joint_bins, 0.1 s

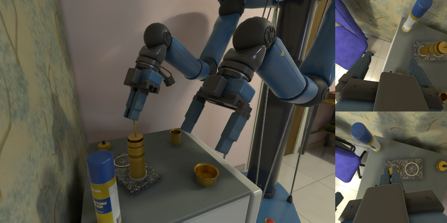R joints -13 36 80 -1 -88 3, 713 -75 213, 46 8 -88, 17 -98 0, 8. L joints -10 23 100 -2 -91 3, 650 118 207, 52 -6 -85, -12 -99 0, 94. Torso joints 654. Base. Camera 897 313 361, -59 -74 -32, -78 62 -1

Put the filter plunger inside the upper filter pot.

128 128 128 128 129 128 2 128 128 128 128 128 128 254 128 128 128 128
